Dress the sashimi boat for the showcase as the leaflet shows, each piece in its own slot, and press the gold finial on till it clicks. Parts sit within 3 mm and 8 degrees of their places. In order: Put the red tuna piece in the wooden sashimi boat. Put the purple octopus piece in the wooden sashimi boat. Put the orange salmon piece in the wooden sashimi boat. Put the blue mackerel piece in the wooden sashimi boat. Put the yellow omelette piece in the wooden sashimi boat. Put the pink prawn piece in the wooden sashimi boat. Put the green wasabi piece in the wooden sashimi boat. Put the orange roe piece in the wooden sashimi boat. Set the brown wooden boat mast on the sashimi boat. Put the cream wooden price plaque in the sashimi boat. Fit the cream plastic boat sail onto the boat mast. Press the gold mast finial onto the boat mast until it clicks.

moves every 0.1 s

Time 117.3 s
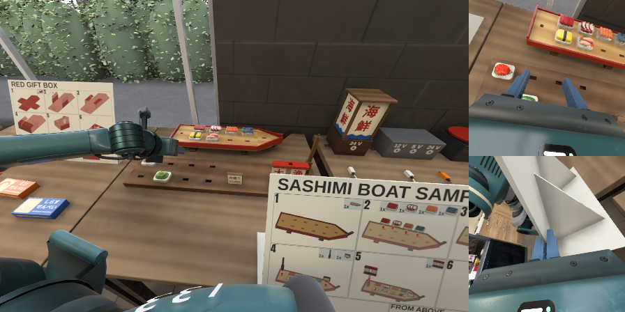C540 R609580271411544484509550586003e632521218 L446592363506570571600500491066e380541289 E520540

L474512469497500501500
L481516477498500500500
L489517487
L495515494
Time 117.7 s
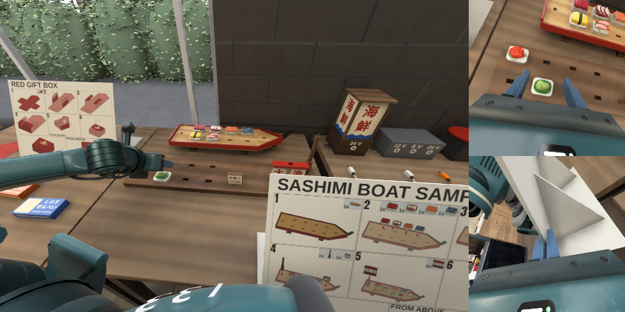C540 R609580271411544484509550586003e632521218 L439598355506572570600500491066e375545275 E520540

L499509498
L500503500
hold
hold
L500500500
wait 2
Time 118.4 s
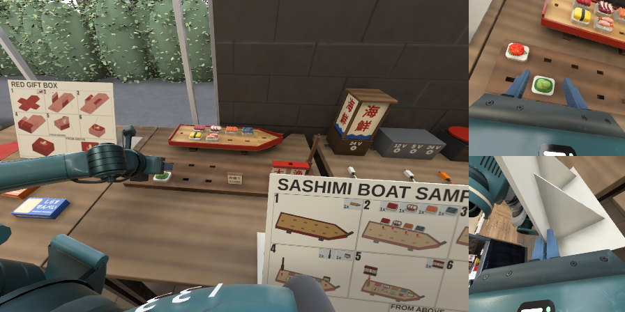C540 R609580271411544484509550586003e632521218 L439600354506572569600500491066e375545275 E520540

L500506500
L500513500
L500517500
L500518499
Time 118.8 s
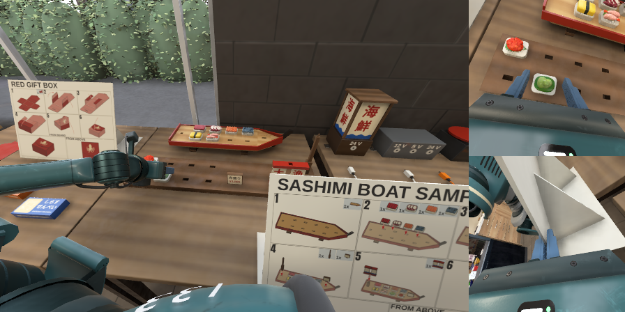C540 R609580271411544484509550586003e632521218 L439605354506572569600500491066e375545277 E520540

L500515499
L500511500
L500506500
hold
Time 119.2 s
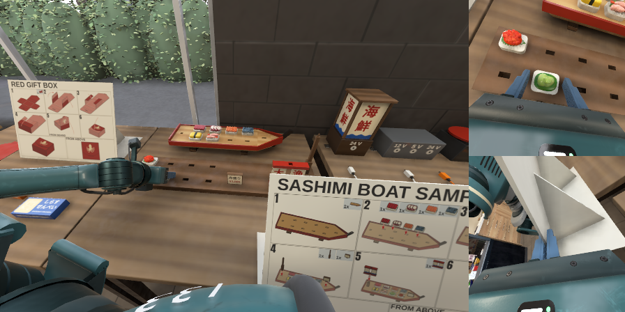C540 R609580271411544484509550586003e632521218 L439609354506572569600501491066e376544278 E520540

hold
L500500500500500500474
hold
hold
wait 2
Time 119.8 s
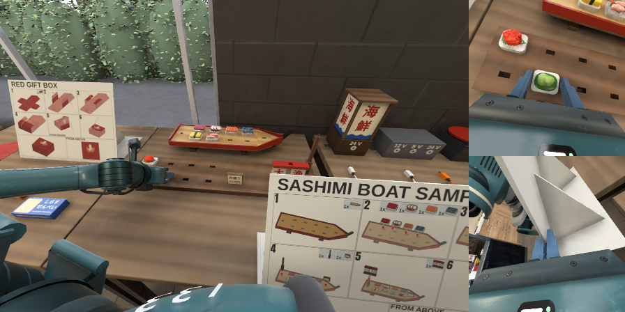C540 R609580271411544484509550586003e632521218 L439609354506572569600501491052e376544278 E520540

hold
hold
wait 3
L500490500
L500480500
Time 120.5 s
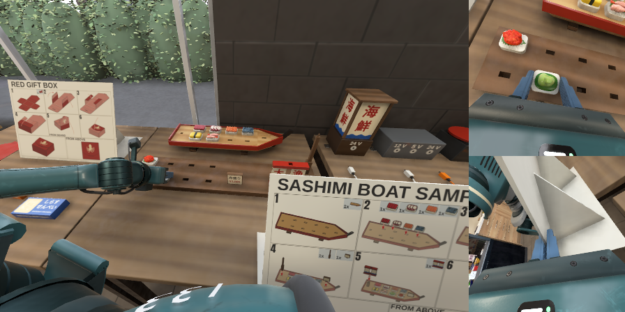C540 R609580271411544484509550586003e632521218 L439608354506572569600500491051e376544278 E520540

L500470500
L501466501
L505465504
L510468508
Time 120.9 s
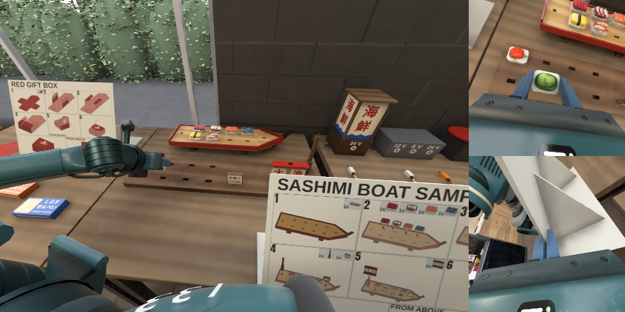C540 R609580271411544484509550586003e632521218 L440594355506572569600500491051e375544275 E520540

L519475516
L528484523
L536492529
L540497533e532482551
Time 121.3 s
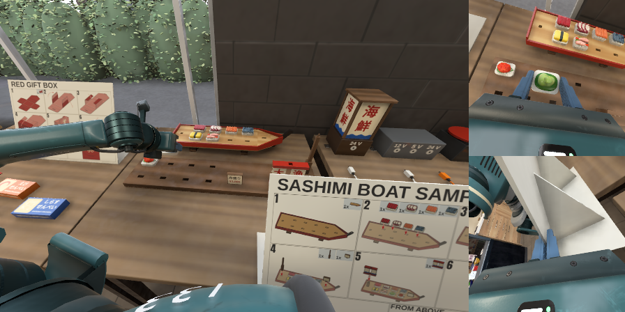C540 R609580271411544484509550586003e632521218 L451586364506572569600500491051e382540291 E520540

L542499534e535483548
L543498535e539485544
L543501534500501500500
L543500535
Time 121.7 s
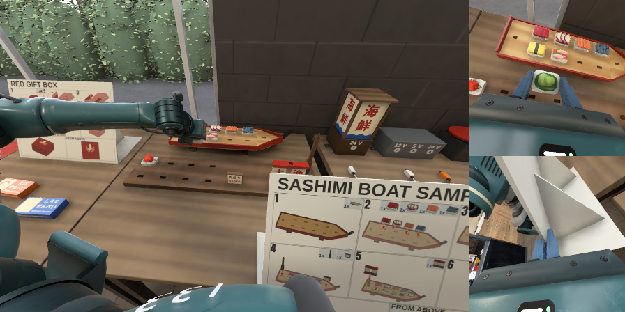C540 R609579271411544484509550586003e632521218 L469586379506572569600501491051e399533311 E520540

L543500534
L542500534
L539501532
L535503529e539501517
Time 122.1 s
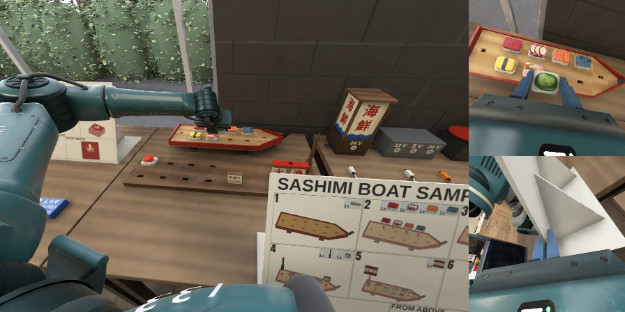C540 R609579271411544484509550586003e632521218 L487586394506572569600501491051e418533323 E520540

L526512521e531504512
L517519514e522508508
L507521507e511509504
L502517502
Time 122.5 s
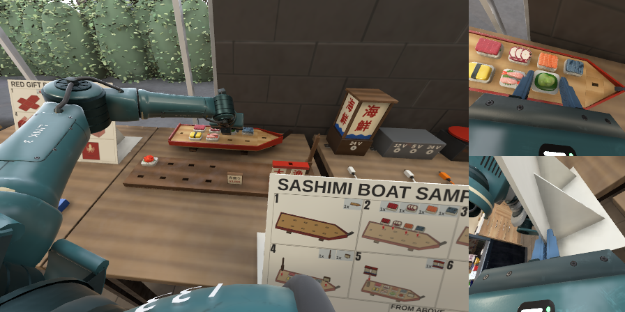C540 R609579271411543484509550586003e632521218 L496593401506572569600501491051e429535327 E520540

L500510500
hold
hold
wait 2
L499501500
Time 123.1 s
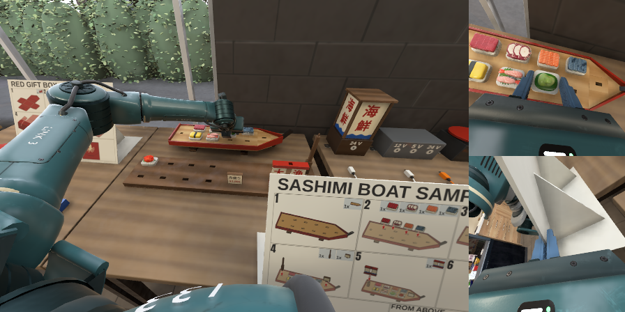C540 R609579271411544484509550586003e632521218 L496595401506572569600501491051e429536327 E520540

L499504500500501500500
L500506500
L500506500
L500505500
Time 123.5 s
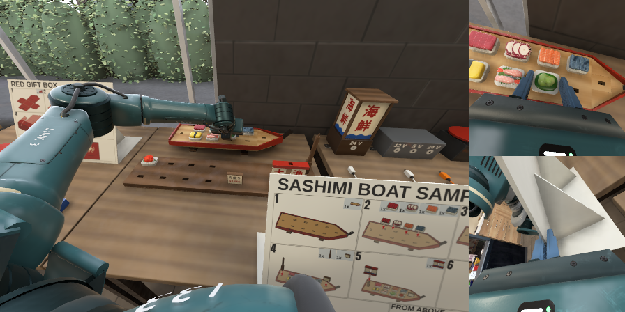C540 R609579271411544484509550586003e632521218 L495598401507572569599501490051e429537327 E520540

L500505500
L500505500
L500505500
L500506500
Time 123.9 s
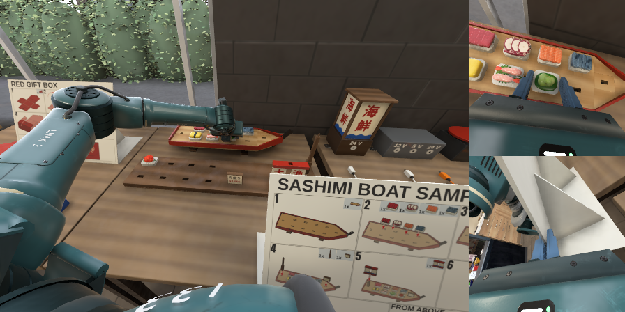C540 R609579271411544484509550586003e632521218 L496600401507572569599501490051e429539327 E520540

L500505500
L500504500
hold
hold
hold
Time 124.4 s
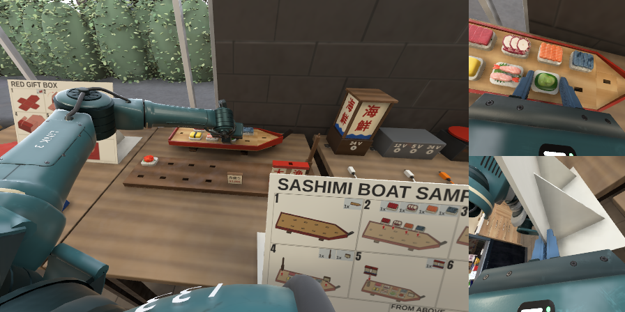C540 R609579271411544484509550586003e632521218 L496601401507572569599501490051e430539327 E520540

L500500500499500500510
L500500500499500500508
hold
hold
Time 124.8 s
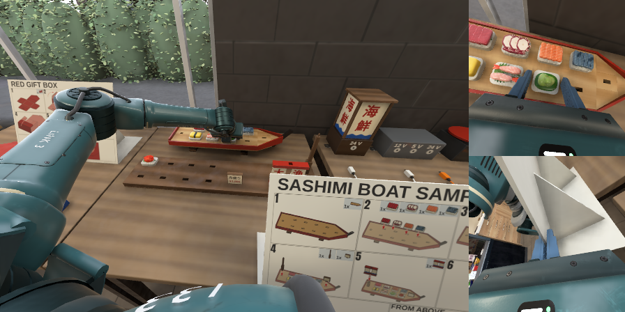C540 R609579271411544484509550586003e632521218 L496601401507572569599501490059e430539328 E520540

hold
hold
L500492500
L499482500
L498472500
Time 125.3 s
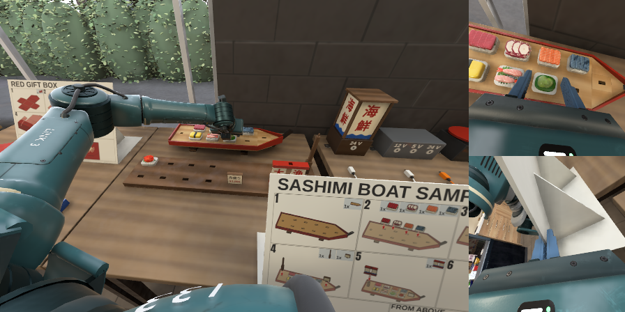C540 R609579271411544484509550586003e632521218 L495596401507572569599500490059e429538327 E520540

L495468498500500500507
L482475493501500500500
L468487489502500500500e468492488
L459497487502500499500e460496483
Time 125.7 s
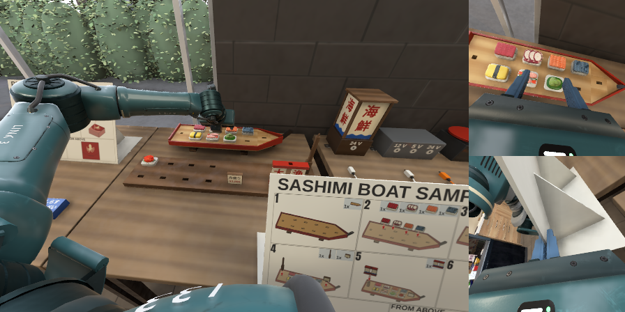C540 R609579271411544484509550586003e632521218 L486587397507571570599500490066e420533324 E520540

L455502485502500499500
L452504484502499500500
L453505483502499500500
L452505483
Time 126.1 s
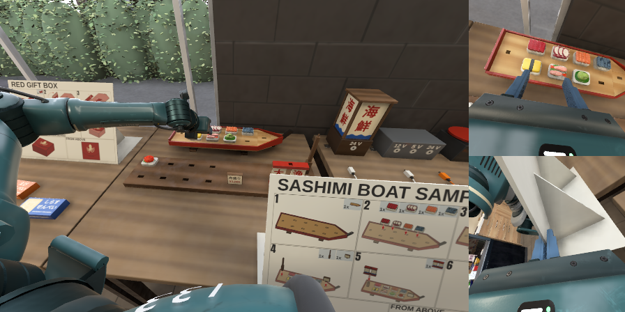C540 R609580271411544484509550586003e632521218 L466589390507569572600500490066e402535314 E520540

L452505483502500500500
L453505484
L453505484502500500500
L452505484502499500500
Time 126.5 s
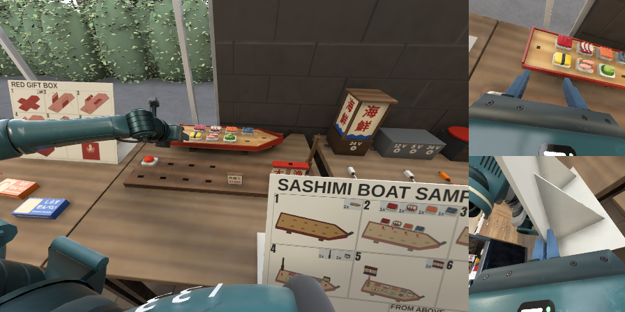C540 R609580271411544484509550586003e632521218 L445591383507566574600500490066e386540298 E520540

L452505483502499500500
L454505484
L457505485502500500500
L465510488
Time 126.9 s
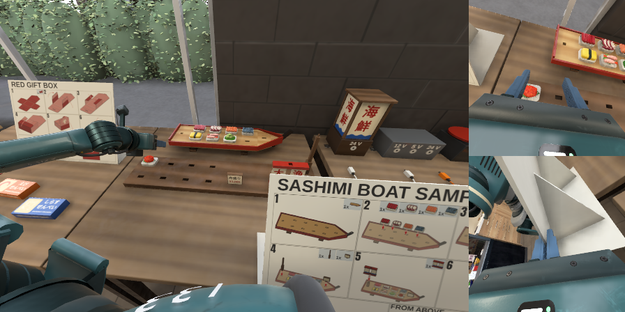C540 R609580271411544484509550586003e632521218 L426593376507564576600500491066e376543279 E520540

L474515491e493506476
L485516495e497506488
L494513498
L499508500
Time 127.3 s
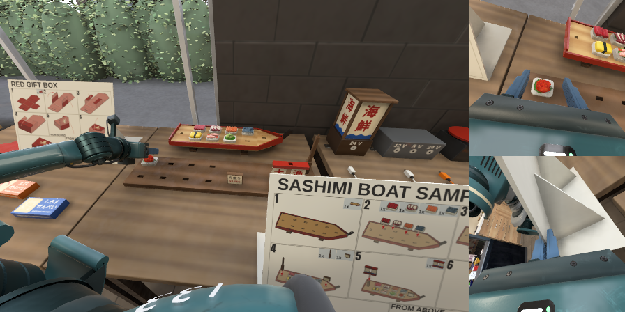C540 R609579271411544484509550586003e632521218 L420599374507564576600501491066e374545273 E520540

hold
hold
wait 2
L500506500501500500500
L499512499
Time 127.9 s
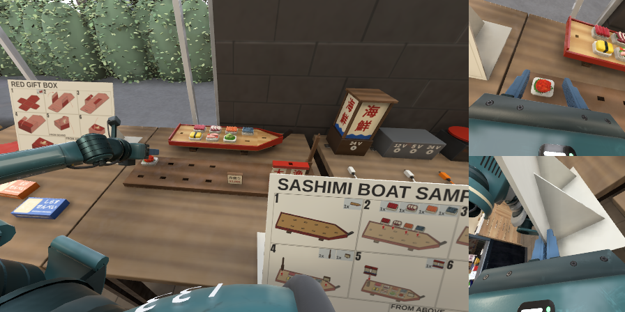C540 R609579271411544484509550586003e632521218 L420600374507564577600501491066e374545273 E520540

L499517499
L500517500
L500515500
L500511500
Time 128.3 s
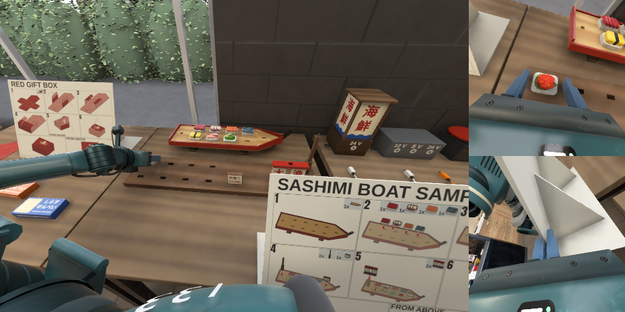C540 R609579271411544484509550586003e632521218 L420607374507564577600501491066e375545276 E520540

L500507500
hold
hold
L500499500500499500474
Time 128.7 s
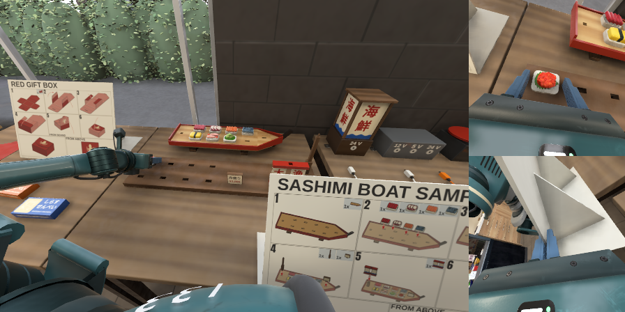C540 R609579271411544484509550586003e632521218 L420609374507564577600501491066e375545276 E520540

hold
L500500500
hold
hold
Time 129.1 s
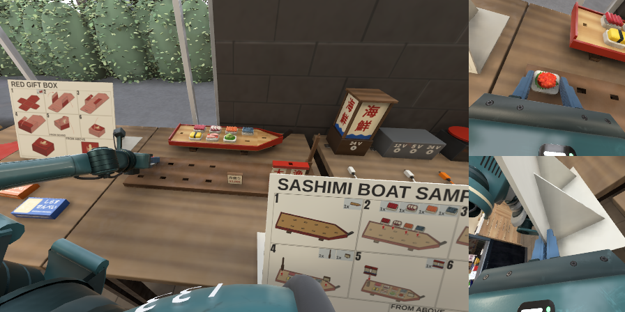C540 R609579271411544484509550586003e632521218 L420609374506563577600501492051e375545277 E520540

hold
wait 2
L500491500
L500480500
L500470500
